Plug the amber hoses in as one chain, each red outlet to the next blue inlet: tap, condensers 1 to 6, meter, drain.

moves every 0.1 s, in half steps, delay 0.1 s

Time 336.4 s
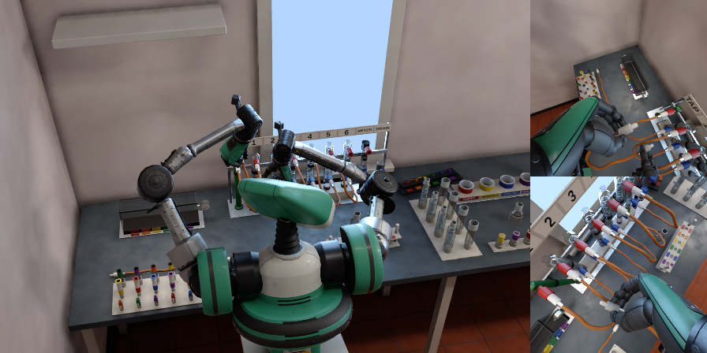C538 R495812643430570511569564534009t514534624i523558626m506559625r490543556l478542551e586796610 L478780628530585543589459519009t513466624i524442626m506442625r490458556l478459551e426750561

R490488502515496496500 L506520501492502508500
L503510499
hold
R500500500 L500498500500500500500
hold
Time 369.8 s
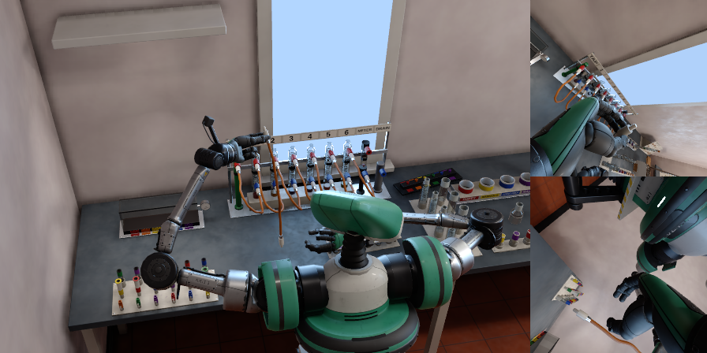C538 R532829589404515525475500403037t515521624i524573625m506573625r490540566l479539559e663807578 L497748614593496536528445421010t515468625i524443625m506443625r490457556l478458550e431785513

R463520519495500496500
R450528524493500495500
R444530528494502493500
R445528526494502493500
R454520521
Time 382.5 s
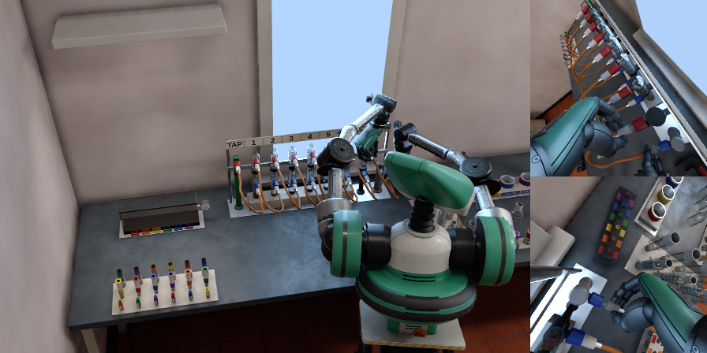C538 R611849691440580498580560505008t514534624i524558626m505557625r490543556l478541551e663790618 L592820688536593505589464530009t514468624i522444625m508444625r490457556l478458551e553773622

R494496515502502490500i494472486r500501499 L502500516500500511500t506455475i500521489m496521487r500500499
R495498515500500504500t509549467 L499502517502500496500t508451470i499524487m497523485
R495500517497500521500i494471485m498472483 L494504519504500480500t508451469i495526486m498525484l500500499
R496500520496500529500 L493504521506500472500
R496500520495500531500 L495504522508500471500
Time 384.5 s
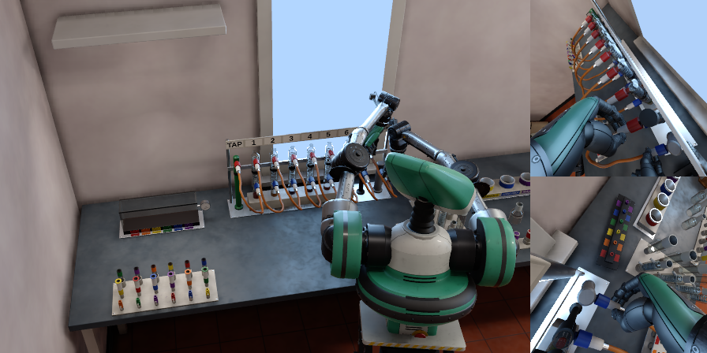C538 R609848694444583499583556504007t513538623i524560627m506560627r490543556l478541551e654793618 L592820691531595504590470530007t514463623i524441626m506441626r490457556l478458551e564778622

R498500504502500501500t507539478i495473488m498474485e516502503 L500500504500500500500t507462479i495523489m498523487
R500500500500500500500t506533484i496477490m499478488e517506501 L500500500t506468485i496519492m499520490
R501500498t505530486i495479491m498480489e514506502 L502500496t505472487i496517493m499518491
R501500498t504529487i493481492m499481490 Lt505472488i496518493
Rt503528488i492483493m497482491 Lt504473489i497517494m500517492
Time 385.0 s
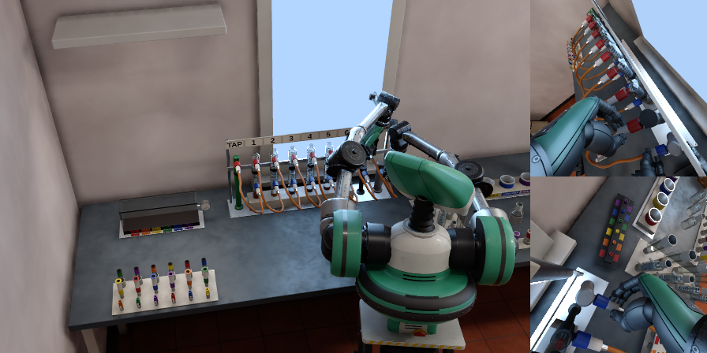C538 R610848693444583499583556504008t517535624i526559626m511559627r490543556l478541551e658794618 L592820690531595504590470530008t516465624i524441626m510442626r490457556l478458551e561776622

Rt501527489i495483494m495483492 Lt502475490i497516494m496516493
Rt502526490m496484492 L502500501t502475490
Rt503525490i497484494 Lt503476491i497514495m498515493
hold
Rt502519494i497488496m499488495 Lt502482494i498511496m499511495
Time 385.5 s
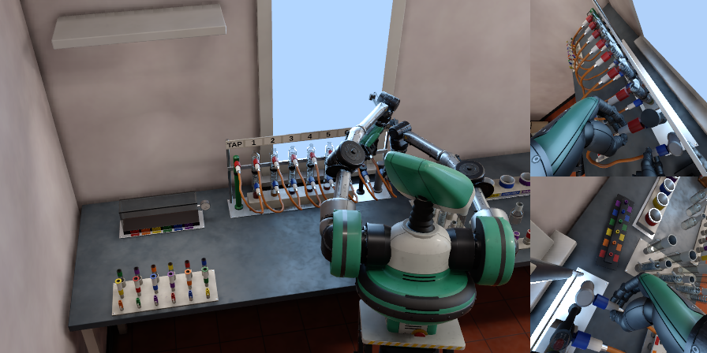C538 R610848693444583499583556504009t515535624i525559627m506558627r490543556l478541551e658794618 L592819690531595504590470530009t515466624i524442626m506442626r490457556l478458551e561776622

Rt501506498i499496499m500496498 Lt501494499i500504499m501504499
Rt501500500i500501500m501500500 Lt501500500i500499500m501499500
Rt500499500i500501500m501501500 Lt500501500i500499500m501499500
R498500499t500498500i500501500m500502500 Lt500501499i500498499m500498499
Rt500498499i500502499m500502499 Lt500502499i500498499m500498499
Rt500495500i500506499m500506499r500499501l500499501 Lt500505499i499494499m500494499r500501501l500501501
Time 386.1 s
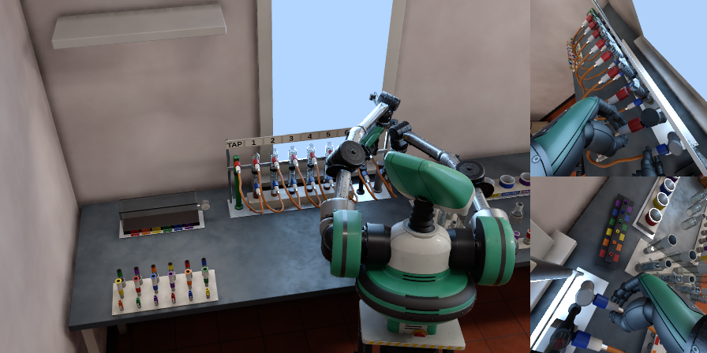C538 R610848693444583499583556504014t515533625i525561627m507561627r490543556l478541551e658794618 L593820690531595504590470530014t515468624i525439626m508439627r490457556l478458551e561776622

Rt500491500i500511498m500510498r500500503l501498503 L500498500t500510500i499489499m500489499r500501502l501503503
Rt500487500i499513499m499512499r500498505l501498505 Lt500514501i499487500m499486500r500502506l500501504
Rt500485500i499513500m499513499r500499503 Lt500514501i500487500m499487500r500501504l500501503
Rt500490500r500497504 Lt500509500i500492500l501501505
Rt500495500r500498504l500500502 Lt500504500r500502503l501501504
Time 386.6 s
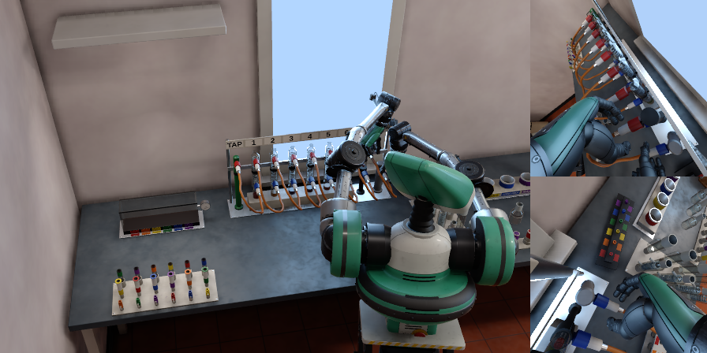C538 R610848693444583499583556504046t515517624i524578626m506577625r490541561l479539556e658794618 L593820690531595504590470530046t515484625i524423625m507422626r490459561l478460555e561776622

Lr500502503l501500504
Rr500500502l500500502 Lr500501503
Ri500499500l500500502
Rr500501501 Lr500499501
Rr500501501 Lr500499501
R501496498 L499496497r500499501
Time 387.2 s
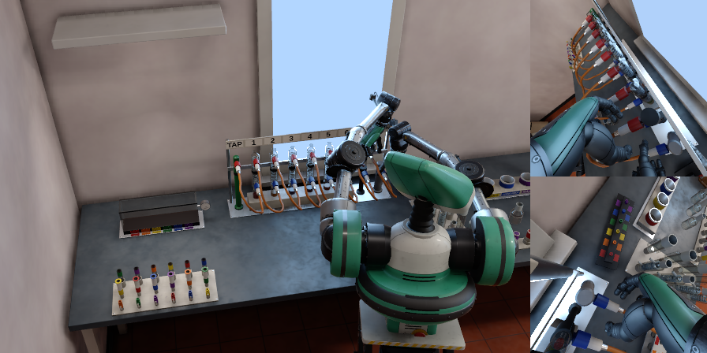C538 R610848693444583499583556504051t515514624i524579626m506580625r490540565l478539559e658794618 L593820690531595504590470530051t515486625i524420625m507420626r490460565l479461560e561776622

R504492495 L498492495
R510486491 L496484489
R515480487 L497476483
R522472479 L494468473
R527466473501500498500 L492464464502498501500
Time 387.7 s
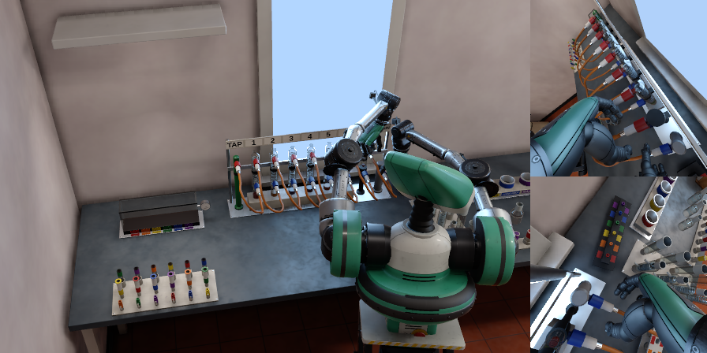C538 R613844690444583499583556505051t515514624i524579626m506580625r490540566l478539559e665791618 L592815687531595504590469530051t515486625i524420625m507420626r490460566l479461560e556772621

R533460464503502497500 L488466447505498502500
R539452456507506494500 L487472431509496504500e426446470
R545446448513510490500 L486484413514492504500e423438457
R548440440517512486500 L483494399517490505500e421442450
R550438437521516483500 L482500392518490508500
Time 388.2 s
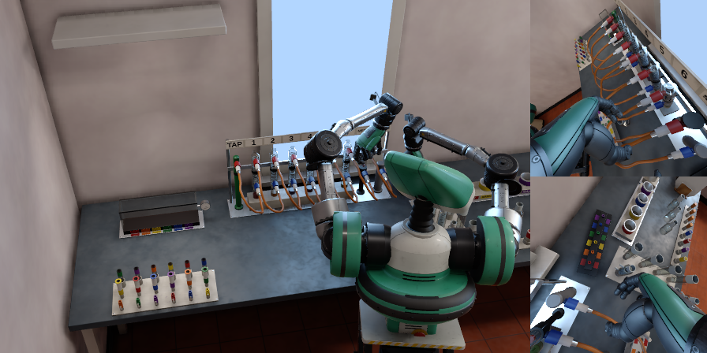C538 R623832679450586511587550504051t515514624i524579626m506580625r490540566l478539559e684782612 L588809668527595516590469532051t515486625i524420625m507420626r490460566l479461560e537758612

R551434435523518482500 L482500392520488509500
R552436436524518480500 L483504390521488507500
R552436438521516481500 L483504390523488508500
R547442444518514484500 L485502391521488507500
R539450452514510489500e530466463 L486502393518488508500
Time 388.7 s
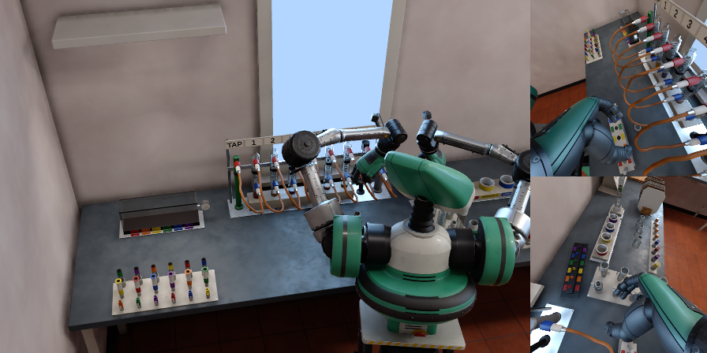C538 R637816663467588535594535499051t515514624i524579626m506580625r490540566l478539559e699771601 L583810640518591538588468535051t515486625i524420625m507420626r490460566l479461560e522751600

R528464466510508493500e516464468 L486502404515490506500
R518478479504504495500e508472477 L488502418511494505500
R509490491502502496500 L491502441507496503500
L494502464
R499500502 L498500486
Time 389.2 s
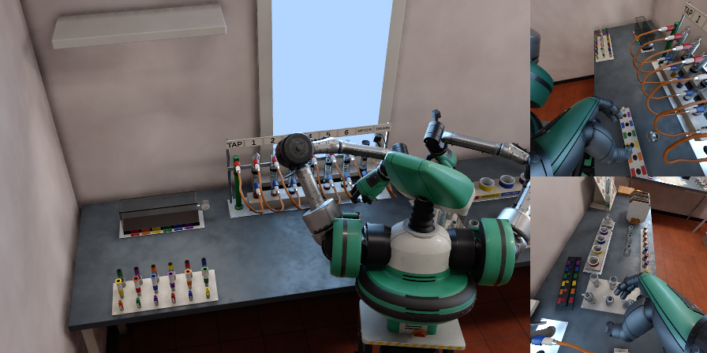C538 R641811658472587541595532497051t515514624i524579626m506580625r490540566l478539559e701766596 L580811622512587548588468536051t515486625i524420625m507420626r490460566l479461560e519747593

hold
L500500500
hold
hold
hold
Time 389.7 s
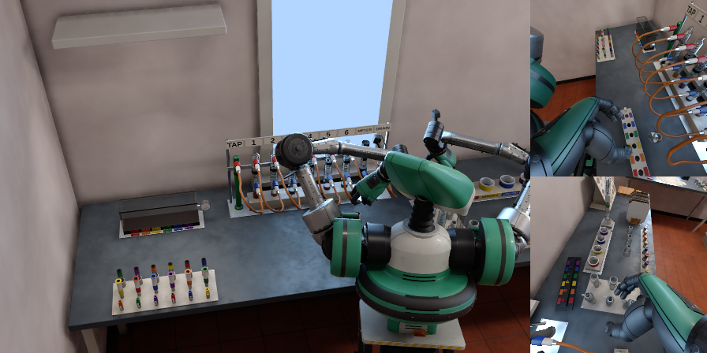C538 R641811658472587540595531497051t515514624i524579626m506580625r490540566l478539559e701766596 L580811621512587547588468536051t515486625i524420625m507420626r490460566l479461560e519747593

hold
hold
hold
hold
hold
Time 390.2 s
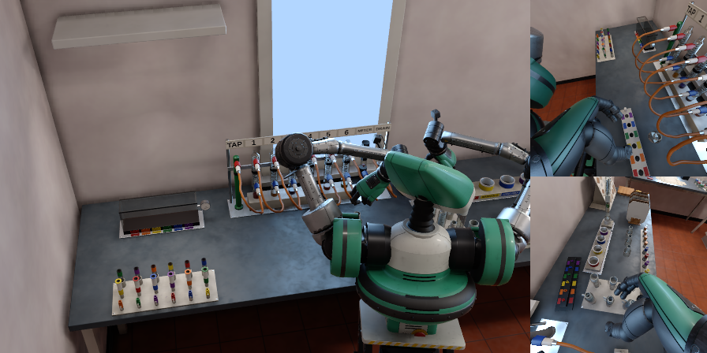C538 R641811658472587540595531497051t515514624i524579626m506580625r490540566l478539559e701766596 L580811621512587547588468536051t515486625i524420625m507420626r490460566l479461560e519747593

done
